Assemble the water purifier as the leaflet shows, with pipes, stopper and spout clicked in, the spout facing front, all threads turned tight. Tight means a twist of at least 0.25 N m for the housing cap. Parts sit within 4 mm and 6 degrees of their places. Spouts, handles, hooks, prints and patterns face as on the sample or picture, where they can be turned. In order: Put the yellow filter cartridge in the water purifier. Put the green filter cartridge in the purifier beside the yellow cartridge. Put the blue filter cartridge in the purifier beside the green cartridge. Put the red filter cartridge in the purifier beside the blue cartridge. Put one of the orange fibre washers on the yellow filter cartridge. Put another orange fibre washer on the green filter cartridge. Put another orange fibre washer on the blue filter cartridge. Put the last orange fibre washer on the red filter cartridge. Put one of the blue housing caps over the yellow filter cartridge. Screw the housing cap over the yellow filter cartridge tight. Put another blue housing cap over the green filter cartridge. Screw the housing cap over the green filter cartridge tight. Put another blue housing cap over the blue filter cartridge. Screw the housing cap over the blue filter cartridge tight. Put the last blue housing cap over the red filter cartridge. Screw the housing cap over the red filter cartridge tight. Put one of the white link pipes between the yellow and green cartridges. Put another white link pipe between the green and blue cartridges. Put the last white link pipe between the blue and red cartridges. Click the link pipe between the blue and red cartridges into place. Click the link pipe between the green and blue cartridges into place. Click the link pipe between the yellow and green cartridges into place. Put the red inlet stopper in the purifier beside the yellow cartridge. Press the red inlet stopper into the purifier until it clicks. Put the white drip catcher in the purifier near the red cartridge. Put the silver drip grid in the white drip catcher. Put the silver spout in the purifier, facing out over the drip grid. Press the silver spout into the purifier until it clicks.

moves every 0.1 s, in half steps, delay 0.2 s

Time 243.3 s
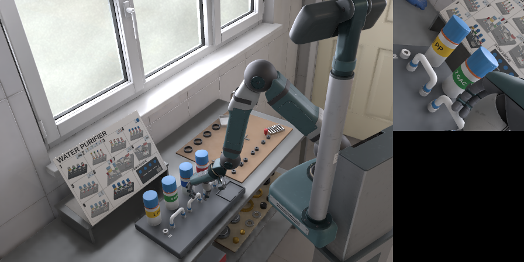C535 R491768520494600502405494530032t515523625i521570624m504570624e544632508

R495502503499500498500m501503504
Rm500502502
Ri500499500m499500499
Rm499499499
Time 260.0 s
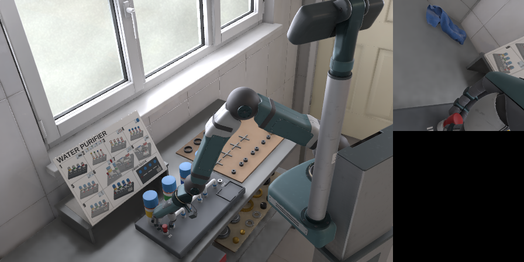C535 R457775489494600503400494497013t515532625i521560625m504560625e530646491

Rt500499500i500501500m500501500
Rt500497500i500503500m500503500
Rt500495500i500505500m500505500
Rt500491500i500510500m500509500
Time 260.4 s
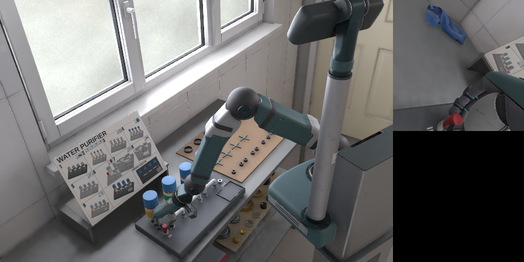C535 R457774489494600503400494497016t515531625i521561626m504561625e530645491

Rt500494500i500507500
hold
hold
hold
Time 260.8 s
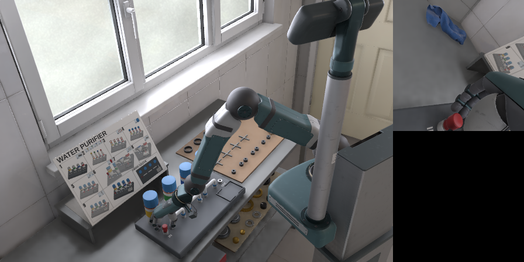C535 R457775489494600503400494497032t515523625i521570626m504570625e530646491

hold
R502496499
R503490501
R504482500499502498500
R509476500498502496500
R516476501497504495500
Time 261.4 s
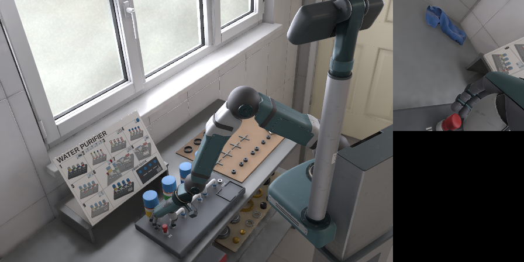C535 R458773489494600503400494498033t515523625i521570626m504571625e531645491

R521480501497504493500
R518488500497504495500
R515496499497504495500
R509498500
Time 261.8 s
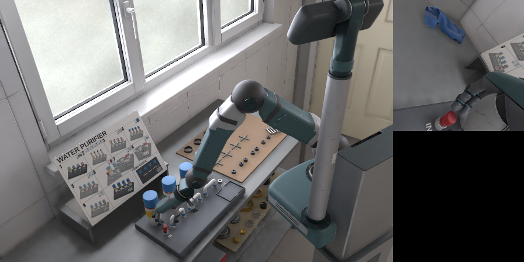C535 R461768489498600501400498500033t515523625i521570626m504571625e534640491

hold
R501500502
hold
hold
R500504500
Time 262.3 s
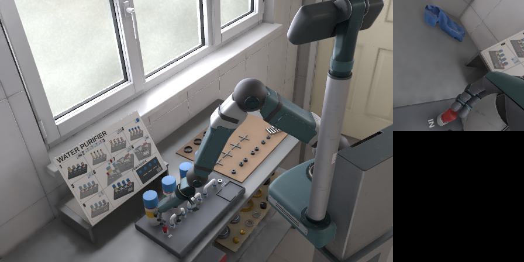C535 R463768489500600500400500502033t515523625i521570626m504571625e535639491

R502510499
R503516501
R504518500
R507522501
R510532502
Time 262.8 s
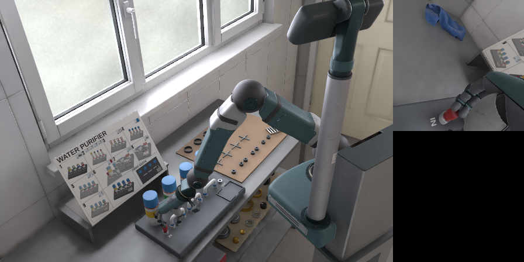C535 R463770489500600500400500502032t515523625i521570626m504571625e534640491

R512540501m501500501
R514546502m501501501
R516550501i499502501
R518554500i499503501m501502502
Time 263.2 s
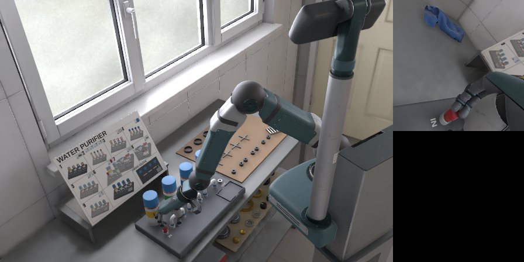C535 R463771489496600500400496502031t515523625i521569625m504569624e533641491

R516554501
R517554503m501502503
Ri500503502
Rm501502504
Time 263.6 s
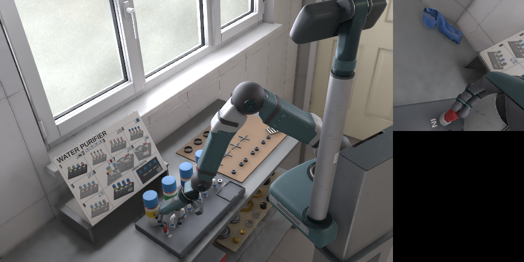C535 R463771489493600500400493502032t515523625i521570624m504570623e533641491

Ri499503503
R514550502m500502504
R512544501
R510536502i499504502m500502504
R506524504
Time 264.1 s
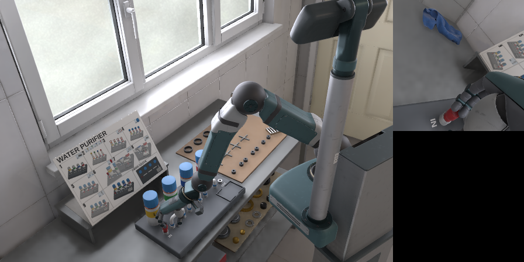C535 R463771489493600500400493502032t515523625i521569625m504570624e533641491

R505508506m501503503
R507490510499502489500
R514470524499506494500
R522450541498510496500i501498499m499499499
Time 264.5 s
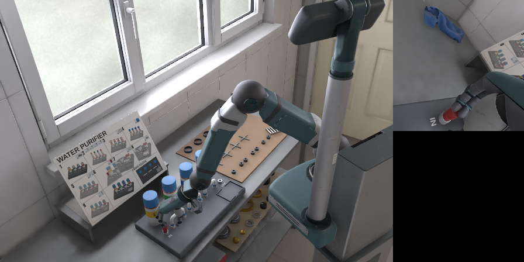C535 R464770489497600500400497502034t515523625i521572627m505571627e534640491

R532442553499512498500m499498498
R540444565501514497500m499498498
R545446571501516497500i500499499
R547448575500518500500
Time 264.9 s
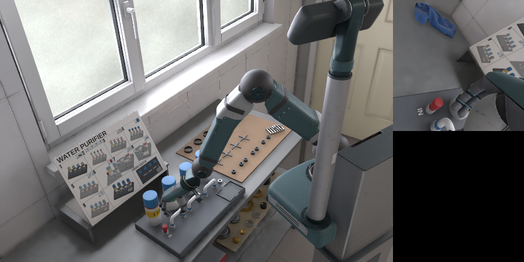C535 R468761497499600500400499508034t515523625i521571626m504572627e542632495

R549454579500518500500m500500499
R551462582502520499500
R552470586500522500500
R554474589499522498500
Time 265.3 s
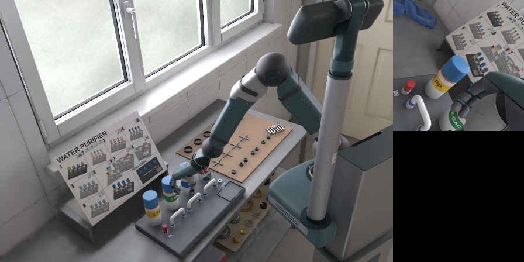C535 R477750511499600500402499520033t515523625i521570625m504570626e554622500

R555478591501522497500
R554480589502524499500
R557480590500524500500
R556478588502524499500
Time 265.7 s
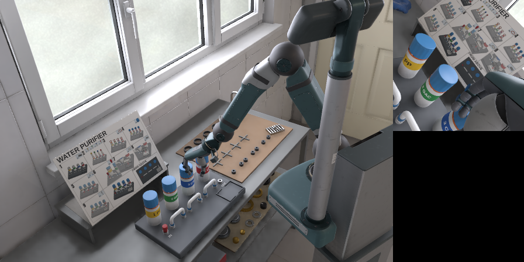C535 R490743531500600500407500538033t515523625i521570625m504570625e564618505

R552482581502522499500
R545486570502518499500
R531488551500514500500
R521492534500510500500
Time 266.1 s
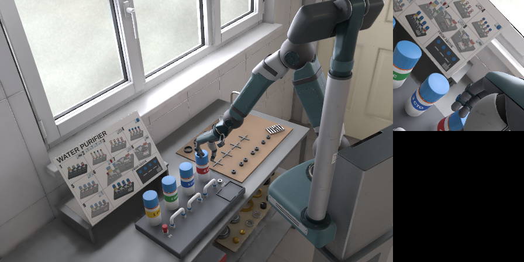C535 R501739549500600500416500554033t515523625i521570625m504570625e572615509

R511498519
hold
hold
hold
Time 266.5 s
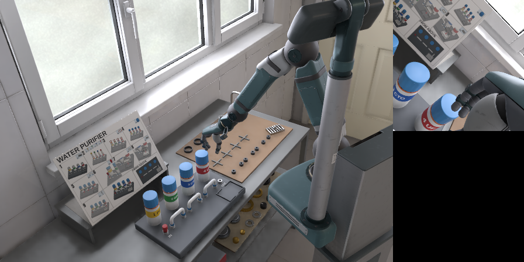C535 R506737556500600500420500560033t515523625i521570625m504570625e574614510

hold
B499500499
B491500489
B478501471
B467502451
